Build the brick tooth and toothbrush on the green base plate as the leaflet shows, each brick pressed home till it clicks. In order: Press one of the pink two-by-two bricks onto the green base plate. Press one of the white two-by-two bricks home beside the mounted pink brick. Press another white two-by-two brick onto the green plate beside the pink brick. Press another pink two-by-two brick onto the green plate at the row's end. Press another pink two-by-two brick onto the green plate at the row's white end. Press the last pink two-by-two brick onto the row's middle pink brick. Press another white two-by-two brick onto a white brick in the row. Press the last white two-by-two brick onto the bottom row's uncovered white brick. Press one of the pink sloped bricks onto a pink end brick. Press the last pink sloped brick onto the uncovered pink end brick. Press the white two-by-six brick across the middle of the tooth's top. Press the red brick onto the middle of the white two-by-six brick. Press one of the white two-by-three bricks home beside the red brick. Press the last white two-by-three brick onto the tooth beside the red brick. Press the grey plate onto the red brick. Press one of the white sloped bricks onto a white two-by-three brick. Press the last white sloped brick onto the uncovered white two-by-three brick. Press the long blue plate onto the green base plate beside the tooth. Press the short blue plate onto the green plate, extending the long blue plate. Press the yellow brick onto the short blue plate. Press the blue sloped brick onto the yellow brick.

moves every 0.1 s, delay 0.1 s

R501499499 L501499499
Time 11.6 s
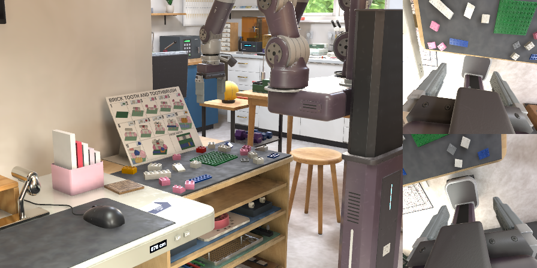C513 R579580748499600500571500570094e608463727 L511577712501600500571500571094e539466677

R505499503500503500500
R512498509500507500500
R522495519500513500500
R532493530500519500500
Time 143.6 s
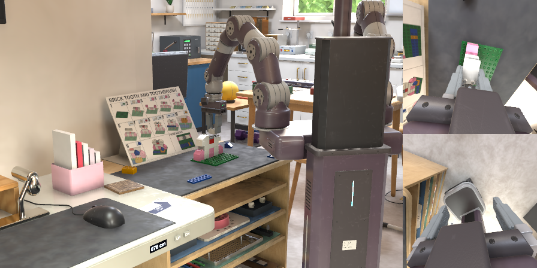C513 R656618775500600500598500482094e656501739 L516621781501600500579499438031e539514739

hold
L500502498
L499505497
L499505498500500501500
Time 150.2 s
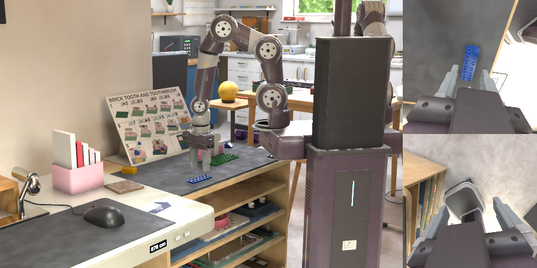C513 R656618775500600500598500482094e656501739 L502637701500600500572500431048e522513699

L500503500
L500507500500501500500
L500511500
L500515500
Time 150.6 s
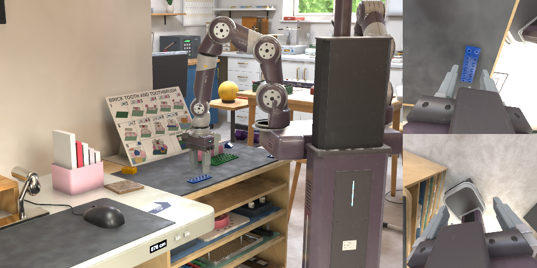C513 R656618775500600500598500482094e656501739 L501640701500600500572500430048e519515700

L500514500
L500509500
L500504500
hold
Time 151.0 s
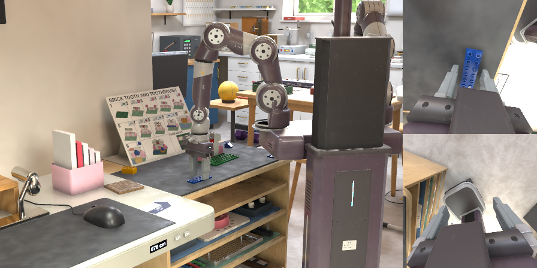C513 R656618775500600500598500482094e656501738 L501645701500600500572500430048e516519700

L501500499
L501500499500500500466
hold
hold
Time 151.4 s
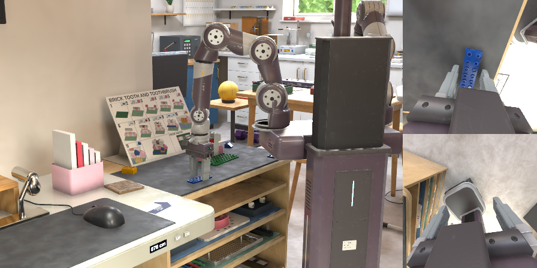C513 R656618775500600500598500482094e656501739 L501645701500600500572500430024e516519700

L501499500
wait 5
L500499501
hold
hold
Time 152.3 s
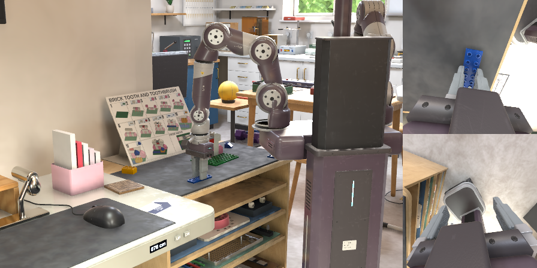C513 R656618775500600500598500482094e656501739 L501645702500600500572500430025e516519700

hold
L499493504
L497483511
L494469526500499501500
L492458542500498501500
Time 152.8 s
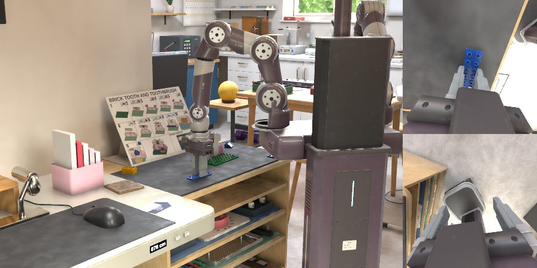C513 R656618775500600500598500482094e656501738 L501642704500600500572500430025e518517701

L495454557501497500500
L500458565502497499500
L509471566502497499500
L518486562503497499500
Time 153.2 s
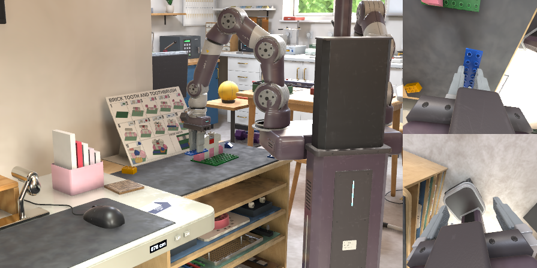C513 R656618775500600500598500482094e656501738 L499624726498600499574501433025e531506711

L527504556503497500500
L532518548
L533532537502498500500
L529539527502497499500
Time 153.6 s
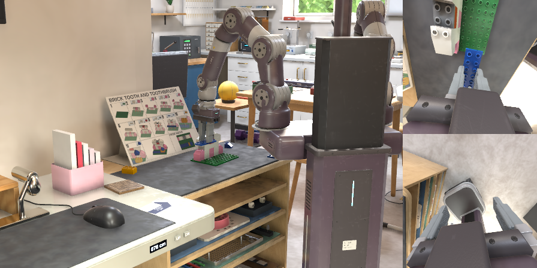C513 R656618775500600500598500482094e656501738 L509624750497600500577502436025e536508723

L520533517
L511521508502499500500
L505510503
hold
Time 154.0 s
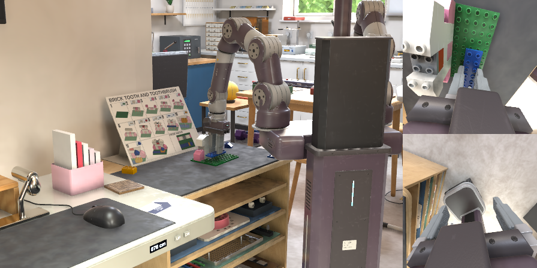C513 R656618775500600500598500482094e656501738 L518638758498600501579502439025e535517735

hold
hold
L500505499
L500510498
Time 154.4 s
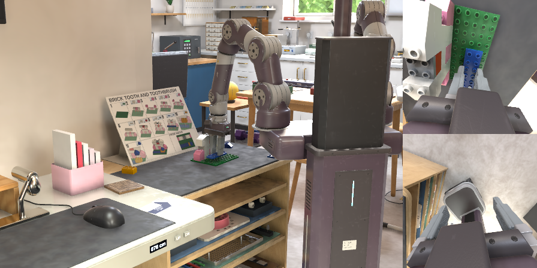C513 R656618775500600500598500482094e656501739 L518639758498600502579503439025e535517735

L501508498
L500504499
L500502500500501500500
L500503500
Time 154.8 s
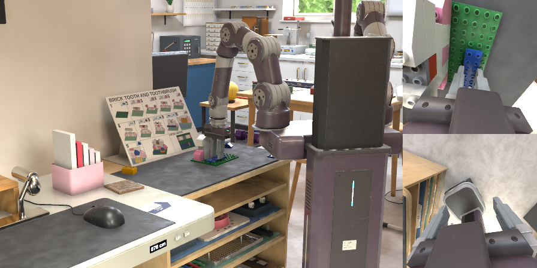C513 R656618775500600500598500482094e656501739 L518642758498600502579503438025e534519736

L501506499499500499500
L501509499499500498500
L501513499
L501516499
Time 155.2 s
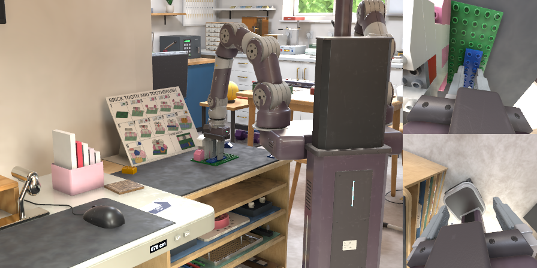C513 R657618775500600500598500482094e656501739 L518643758499600501579501438025e532520737

L501514499
L501512499
L501507499
L501501499
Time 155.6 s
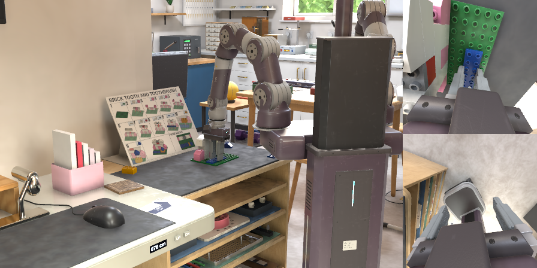C513 R657618775500600500598500482094e656501739 L518644758499600501579501438025e532521738

L501499499
hold
hold
hold
L501499499500500499511
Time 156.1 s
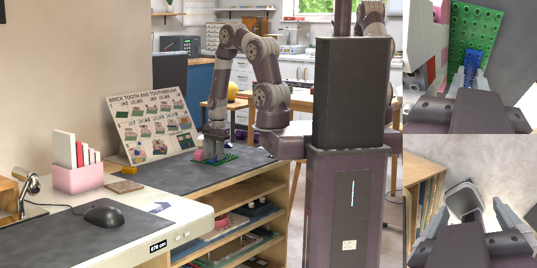C513 R656618775500600500598500482094e656501738 L518644758499600501579501438025e532521737

hold
hold
hold
L500496500
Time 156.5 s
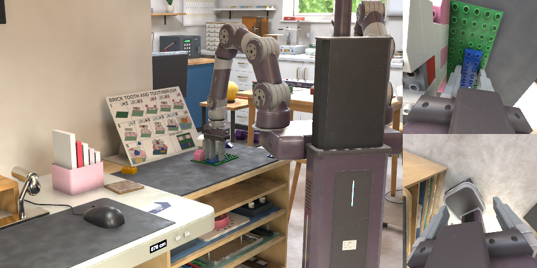C513 R656618775500600500598500482094e656501738 L518644758500600500579500438036e532521737

L501489500
L508482502
L519478505
L532481511500499500500
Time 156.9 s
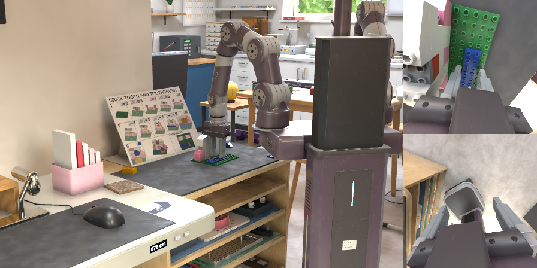C513 R656618775500600500598500482094e656501739 L519639758500600500579500438036e535518736

L547490516
L556497520500499499512
L560499521500499499500
L561500521500498499500
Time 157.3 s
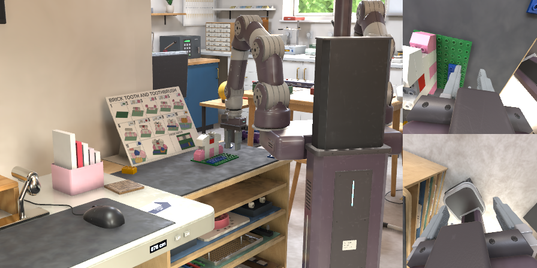C513 R656618775500600500598500482094e656501738 L541634766499600500580501439048e551513739

L561501521
L560502520501499498500
L557504519501499498500
L547505515500499498500
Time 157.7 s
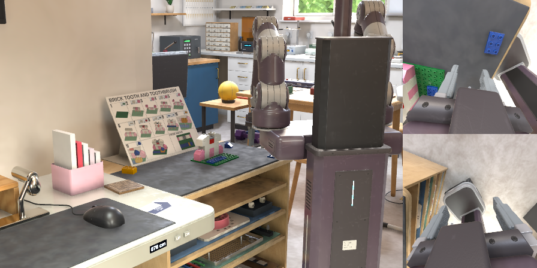C513 R656618775500600500598500482094e656501738 L563635774499600500581501441048e563515743

L533505510500499498500
L519503506
hold
hold
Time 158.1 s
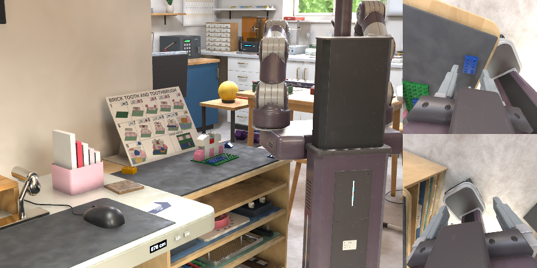C513 R656618775500600500598500482094e656501738 L578637779499600500582500442048e572518746

hold
hold
hold
hold
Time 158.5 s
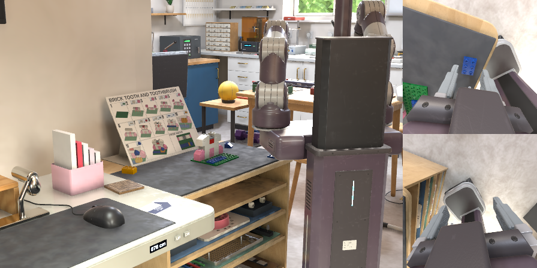C513 R656618775500600500598500482094e656501738 L578637779500600500582500442048e572518746

hold
L498505498
L498510498
L499514499
L499515499
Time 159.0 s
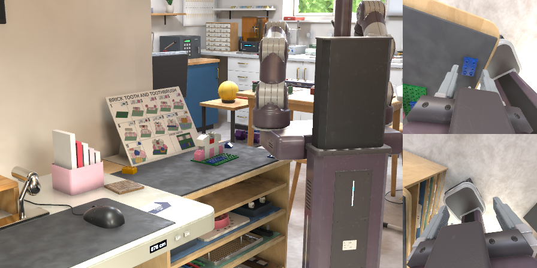C513 R656618775500600500598500482094e656501738 L578640779500600500582500442048e572521748

L499512499
L500506499
L500502499
hold
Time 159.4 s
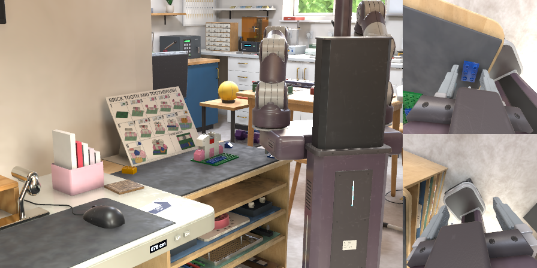C513 R656618775500600500598500482094e656501738 L577644779500600500582500442048e572524750

L500500500
L500500500500500500467
hold
hold
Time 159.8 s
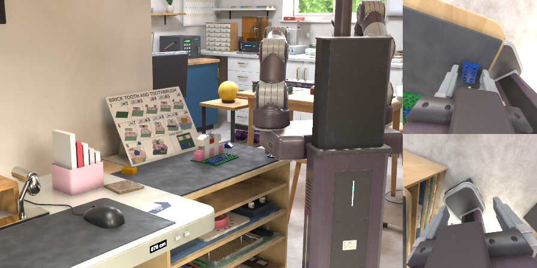C513 R656618775500600500598500482094e656501739 L578645779500600500582500442040e572524750

hold
hold
hold
L498492499
L494485498
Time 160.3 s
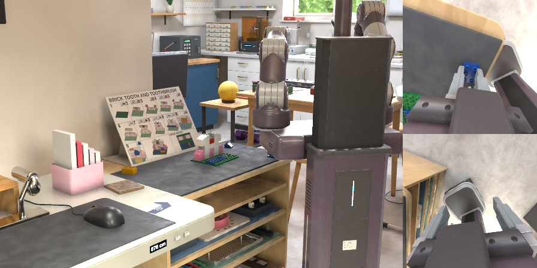C513 R656618775500600500598500482094e656501738 L578645779500600500582500442025e572524750

L482480496500500501500
L469479495500501501500
L456486494
L447495492500501501500
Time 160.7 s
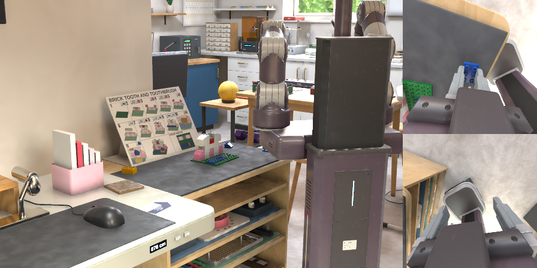C513 R657618775500600500598500482094e656501738 L570637778500600501581500442025e567518746

L443499492501502502500
L443501492
L445503492500501503500
L450505492500502503500
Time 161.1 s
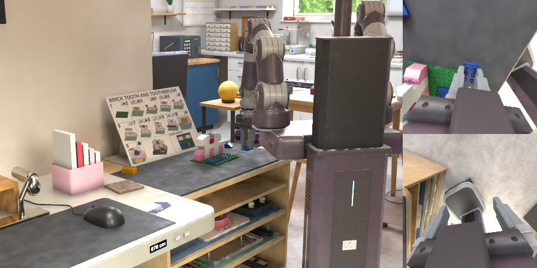C513 R656618775500600500598500482094e656501739 L547636775500600501580501440025e553517744

L462505494
L476503496
L488501498
L496500499
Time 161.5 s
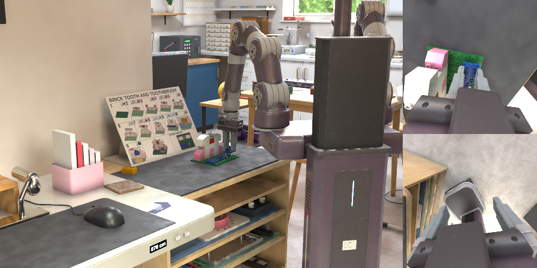C513 R656618775500600500598500482094e656501738 L530639773498600501579502438025e543519743

L500500499
hold
hold
hold
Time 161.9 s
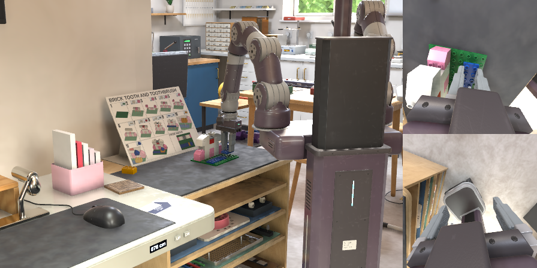C513 R656618775500600500598500482094e656501739 L530639773498600501579503438025e543519743

L500504499
L500509499
L500508498
L499504498
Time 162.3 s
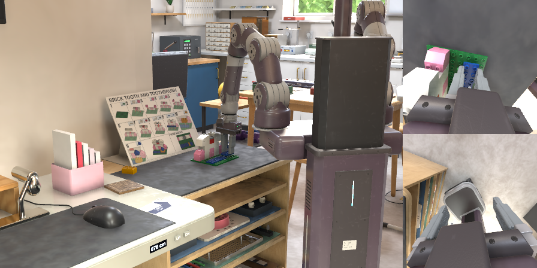C513 R656618775500600500598500482094e656501738 L530642773498600501579502438025e542521745

L499502499
L500502499
L501505499499500499500
L500508499498500498500
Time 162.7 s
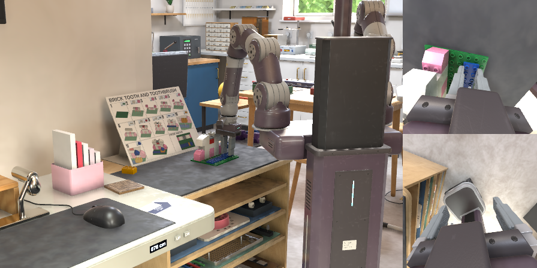C513 R656618775500600500598500482094e656501738 L530643773498600501579502438025e542522745

L500510499499500498500
L500511499
L500510499
L500509499
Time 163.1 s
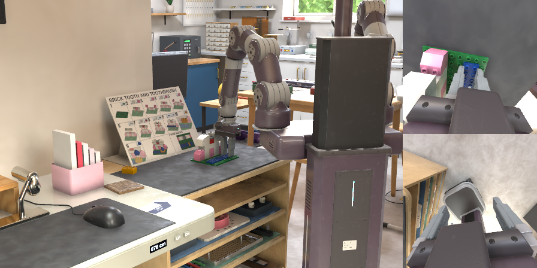C513 R657618775500600500598500482094e656501739 L530644773500600500579500438025e541523746

L500505499
L500500499
hold
L501499499
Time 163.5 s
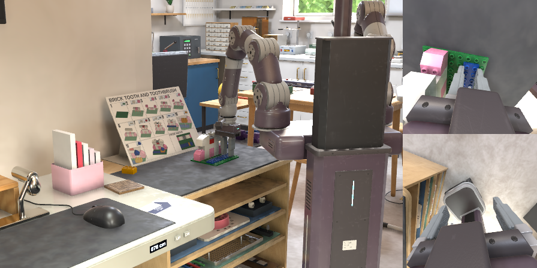C513 R656618775500600500598500482094e656501739 L530644773500600500579500438025e541523746

hold
hold
L500499499
hold
L500499499500500500511
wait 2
